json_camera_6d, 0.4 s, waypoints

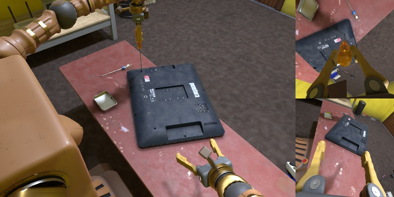R 148 160 700, -28 -30 91, 92 -34 17, 100. L -38 -287 1049, 3 66 75, -6 -74 66, 31. Camera 846, -1 -68 -74
{"right": {"position": [0.148, 0.160, 0.700], "rotation": [-0.263, -0.890, -0.371, 0.923, -0.344, 0.171], "gripper": 0.100}, "left": {"position": [-0.038, -0.287, 1.049], "rotation": [-0.998, 0.067, -0.019, -0.063, -0.744, 0.665], "gripper": 0.031}}

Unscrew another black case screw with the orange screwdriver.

{"right": {"position": [0.148, 0.160, 0.700], "rotation": [-0.263, -0.891, -0.370, 0.923, -0.344, 0.172], "gripper": 0.100}, "left": {"position": [-0.037, -0.285, 1.052], "rotation": [-0.950, 0.243, -0.194, -0.310, -0.701, 0.643], "gripper": 0.022}}
